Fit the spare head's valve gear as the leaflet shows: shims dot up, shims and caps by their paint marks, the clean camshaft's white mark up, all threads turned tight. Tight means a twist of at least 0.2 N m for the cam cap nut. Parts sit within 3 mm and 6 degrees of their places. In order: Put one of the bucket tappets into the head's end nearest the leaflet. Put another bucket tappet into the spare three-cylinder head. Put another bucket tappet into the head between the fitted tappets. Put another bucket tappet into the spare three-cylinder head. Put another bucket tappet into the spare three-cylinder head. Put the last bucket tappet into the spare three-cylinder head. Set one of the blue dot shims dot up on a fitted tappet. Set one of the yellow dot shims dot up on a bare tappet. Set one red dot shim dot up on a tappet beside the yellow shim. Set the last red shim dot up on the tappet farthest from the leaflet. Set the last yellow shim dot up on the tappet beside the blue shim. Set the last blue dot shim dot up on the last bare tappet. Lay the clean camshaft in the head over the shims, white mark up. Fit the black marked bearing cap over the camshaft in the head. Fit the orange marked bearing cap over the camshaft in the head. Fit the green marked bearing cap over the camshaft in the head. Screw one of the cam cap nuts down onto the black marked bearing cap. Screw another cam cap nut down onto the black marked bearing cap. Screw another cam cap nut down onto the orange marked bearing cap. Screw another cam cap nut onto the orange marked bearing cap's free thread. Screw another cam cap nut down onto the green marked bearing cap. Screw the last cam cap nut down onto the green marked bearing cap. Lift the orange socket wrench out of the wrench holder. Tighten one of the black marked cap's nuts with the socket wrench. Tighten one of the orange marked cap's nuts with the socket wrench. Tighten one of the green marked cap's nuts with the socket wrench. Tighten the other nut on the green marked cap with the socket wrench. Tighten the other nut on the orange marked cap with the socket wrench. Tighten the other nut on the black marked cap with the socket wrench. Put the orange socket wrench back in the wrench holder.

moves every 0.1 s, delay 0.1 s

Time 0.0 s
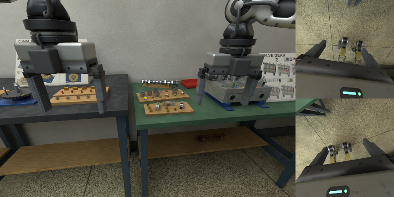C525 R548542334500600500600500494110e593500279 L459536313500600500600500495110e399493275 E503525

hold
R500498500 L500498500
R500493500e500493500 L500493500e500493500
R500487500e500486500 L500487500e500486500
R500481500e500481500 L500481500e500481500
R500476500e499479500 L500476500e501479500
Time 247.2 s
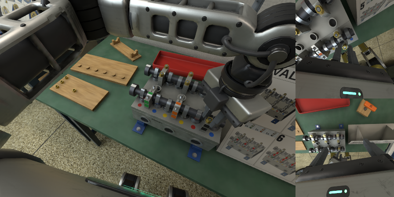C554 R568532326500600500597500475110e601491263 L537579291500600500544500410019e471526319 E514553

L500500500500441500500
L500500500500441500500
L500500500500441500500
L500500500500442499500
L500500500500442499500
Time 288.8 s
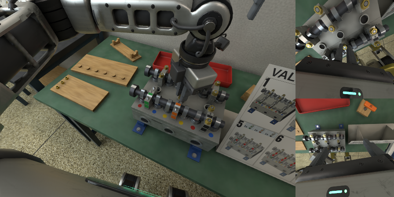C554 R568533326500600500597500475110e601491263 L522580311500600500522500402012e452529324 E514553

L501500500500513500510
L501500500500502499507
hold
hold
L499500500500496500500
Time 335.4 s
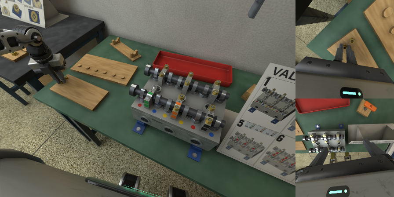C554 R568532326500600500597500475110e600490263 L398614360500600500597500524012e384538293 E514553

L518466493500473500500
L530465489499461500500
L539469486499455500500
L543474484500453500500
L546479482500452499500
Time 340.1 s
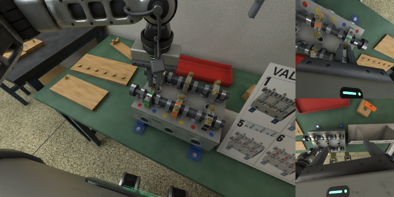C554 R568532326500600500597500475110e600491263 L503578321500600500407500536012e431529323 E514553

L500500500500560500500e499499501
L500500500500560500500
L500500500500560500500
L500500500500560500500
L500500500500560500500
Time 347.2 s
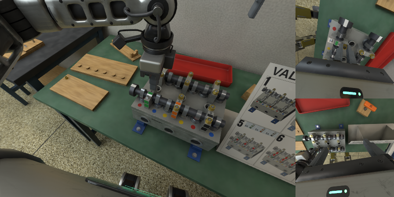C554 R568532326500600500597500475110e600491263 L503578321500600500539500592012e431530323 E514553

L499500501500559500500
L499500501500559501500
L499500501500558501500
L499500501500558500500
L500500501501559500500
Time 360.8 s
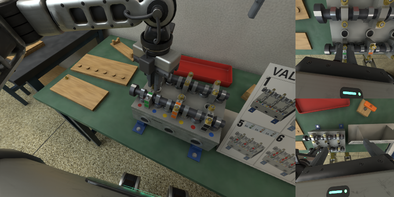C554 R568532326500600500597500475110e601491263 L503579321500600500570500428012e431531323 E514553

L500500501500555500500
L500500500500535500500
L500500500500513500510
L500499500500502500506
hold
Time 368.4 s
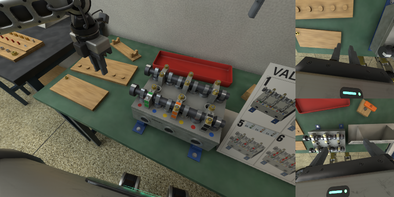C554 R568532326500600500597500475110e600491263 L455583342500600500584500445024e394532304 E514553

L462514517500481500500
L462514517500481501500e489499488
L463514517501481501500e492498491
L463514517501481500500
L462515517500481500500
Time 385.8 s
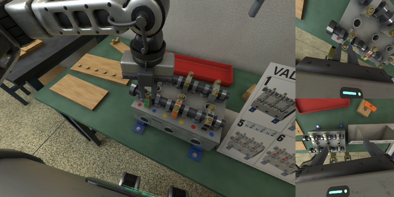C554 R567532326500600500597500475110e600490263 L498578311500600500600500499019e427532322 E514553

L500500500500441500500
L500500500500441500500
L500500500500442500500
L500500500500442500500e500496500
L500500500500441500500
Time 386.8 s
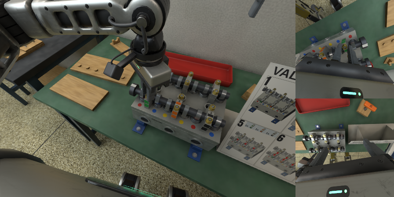C554 R568532326500600500597500475110e600490263 L498578311500600500443500582019e427532322 E514553

L500500500500442499500
L500500500500441500500
L500500500500441500500
L500500500500441500500
L500500500500445500500
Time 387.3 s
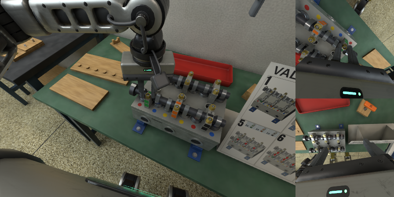C554 R568532326500600500597500475110e600490263 L498578311500600500401500488019e427530322 E514553

L500500500500466500500
L500500500500488500500
L500500500500498500500
hold
L500500500500500500489
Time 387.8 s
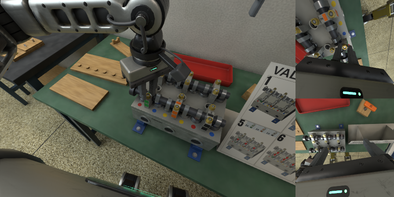C554 R568532326500600500597500475110e600490263 L498578311500600500414500449019e427530322 E514553

hold
hold
hold
L500500499500504500500
L500500499500524500496
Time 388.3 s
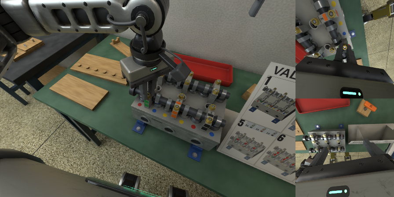C554 R567532326500600500597500475110e600490263 L498578311500600500414500449012e427530322 E514553

L500500499500546500500
L500500499500557500500
L500500499500559500500
L500500499500559500500e500498500
L500500499500559501500
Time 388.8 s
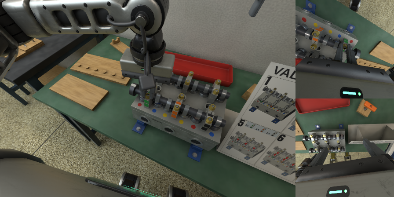C554 R567532326500600500597500475110e600490263 L498578311500600500406500534012e427531322 E514553

L499500499500559501500
L499500500500559500500
L499500500499559500500
L499500500500559501500
L499500500500559501500
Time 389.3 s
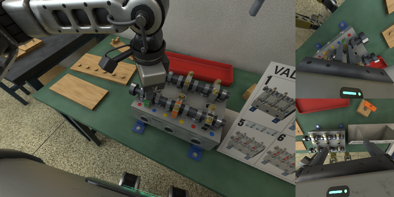C554 R567531326500600500597500475110e600490263 L498578311500600500487500599012e427531322 E514553

L499500500500559500500
L499500500500558500500
L499500500500558500500
L499500500500559501500e501498500
L499500500500559501500
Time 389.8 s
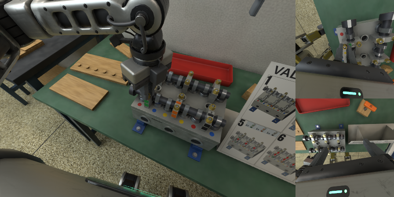C554 R567532326500600500597500475110e600490263 L498578311500600500582500557012e427532322 E514553

L499500500500559500500
L500500501500559500500
L500500501500559500500
L500500501501558500500
L500500500501558500500
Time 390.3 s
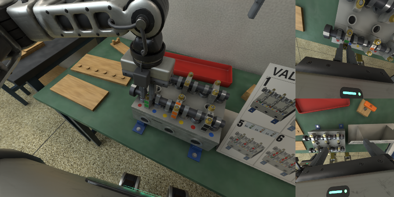C554 R568533326500600500597500475110e600490263 L498579311500600500588500453012e427533322 E514553

L500500500500559500500
L500500500500559500500
L500500500500555500500
L500500500500535500500
L500500500500513500510
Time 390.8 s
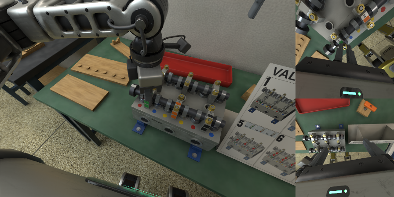C554 R568533326500600500597500475110e600490263 L498579311500600500506500400012e427534322 E514553

L500500500500502500507
L500500500500496500500
L500500500500475500500
L500500500500454500500
L500500500500444500500e500497501
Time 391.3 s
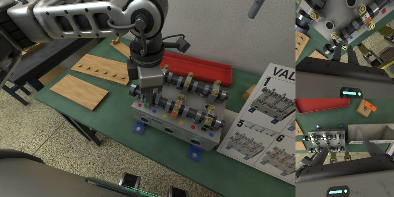C554 R568533326500600500597500475110e600490263 L498579311500600500526500403019e427534322 E514553

L500500500500441500500
L500499500500441500500
L500499500500441500500
L500501500500441500500
L500501500500441500500
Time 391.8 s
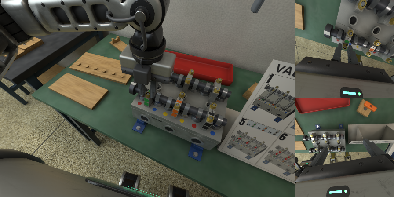C554 R567530326500600500597500475110e600489263 L498576311500600500597500478019e427531322 E514553

L500500500500441500500
L500500500500442500500
L500500500500442499500
L500500500500441499500
L500500500500441500500
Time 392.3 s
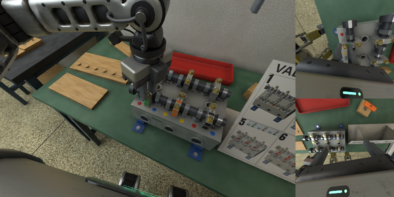C554 R567530326500600500597500475110e600490263 L498576311500600500565500576019e427531322 E514553

L500500500500441500500
L500500500500441500500e498495500
L500500500500441500500
L500500500500441500500
L500500500500442500500
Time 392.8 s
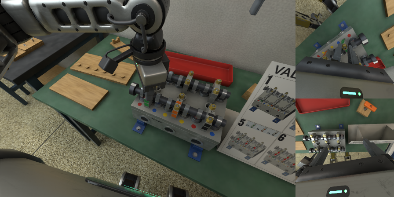C554 R567531326500600500597500475110e600490263 L498577311500600500462500593019e427530322 E514553

L500500500500442500500
L500500500500441500500
L500500500500441500500
L500500500500441500500
L500500500500441500500
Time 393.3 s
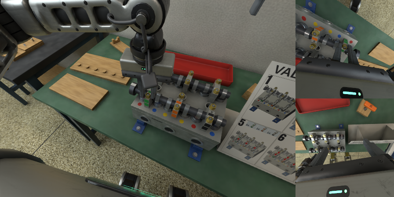C554 R568531326500600500597500475110e600490263 L498577311500600500400500510019e427530322 E514553

L500500500500445500500
L500500500500466500500
L500500500500488500500
hold
L500500500500500500500
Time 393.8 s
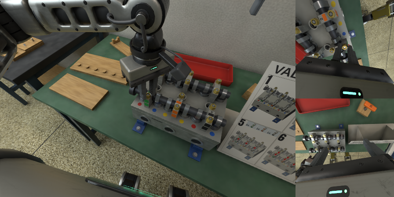C554 R568531326500600500597500475110e600490263 L498577311500600500414500449019e427530322 E514553

hold
L500500500500500500489
hold
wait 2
L500500500500504500500
L500500500500524500496e500497500
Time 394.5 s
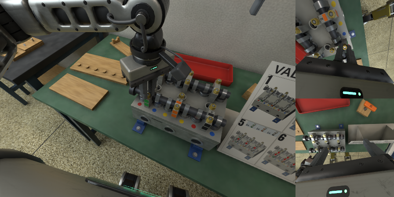C554 R567531326500600500597500475110e600490263 L498577311500600500414500449012e427530322 E514553

L500500500500546500500
L500500500500557500500
L500500500500559500500
L500500500500559500500
L500500500500558500500
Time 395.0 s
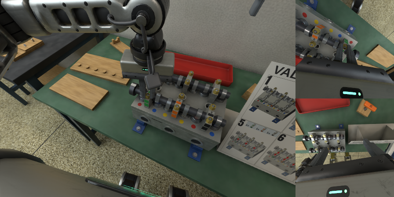C554 R568531326500600500597500475110e600490263 L498578311500600500403500524012e427530322 E514553

L500500500500558500500
L499500500500559500500
L499500500500559500500
L499500500500559500500e498497500
L499500500500559500500
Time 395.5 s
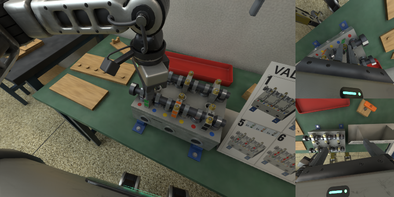C554 R567531326500600500597500475110e600490263 L498578311500600500477500597012e427532322 E514553

L499500500500559500500
L499500500500558500500
L500500500500558500500
L500500500501559500500
L500500500501559500500
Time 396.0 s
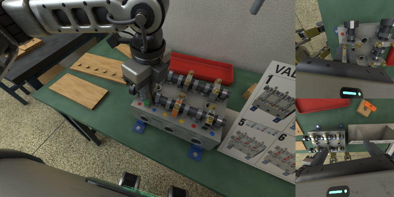C554 R567531326500600500597500475110e600490263 L498577311500600500575500566012e427531322 E514553

L500500500500559500500
L500500500500559501500e501498500
L500500500500559501500
L500500500500559500500
L500500500500559500500
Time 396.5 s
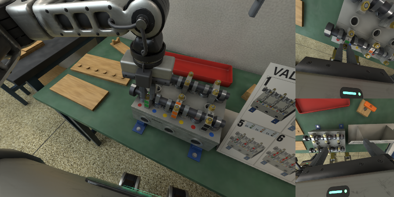C554 R567532326500600500597500475110e600490263 L498579311500600500593500463012e427533322 E514553

L500500500500558500500
L500500500500558500500
L500500500500555500500
L500500500500535500500
L500500500500513500510
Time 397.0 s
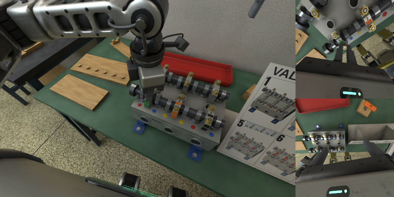C554 R568532326500600500597500475110e600490263 L498579311500600500513500401012e427534322 E514553

L500500500500502500507
L500500500500496500500
L500500500500478500500
L500500500500459500500
L500500500500449500500
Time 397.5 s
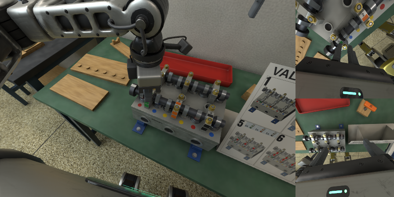C554 R568532326500600500597500475110e600490263 L498579311500600500515500401019e427534322 E514553

L500500500500447500500e501498500
L500500500500447500500
L500500500500447500500
L500500500500447500500
L500500500500447500500e499497501
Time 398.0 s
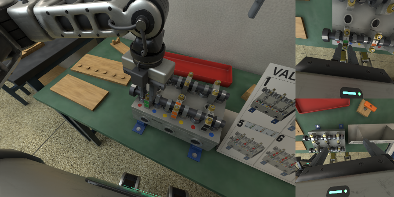C554 R567532326500600500597500475110e600490263 L498579311500600500590500456019e427534322 E514553

L500500500500447500500
L500499500500447500500
L500499500500448499500
L500501500500448499500
L500501500500447500500
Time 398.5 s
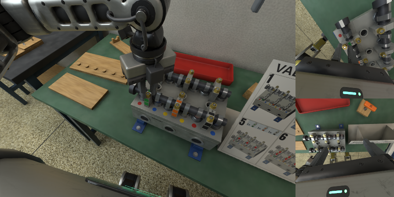C554 R567530326500600500597500475110e600489263 L498576311500600500587500550019e427530322 E514553

L500500500500447500500
L500500500500447500500
L500500500500451500500
L500500500500469500500
hold
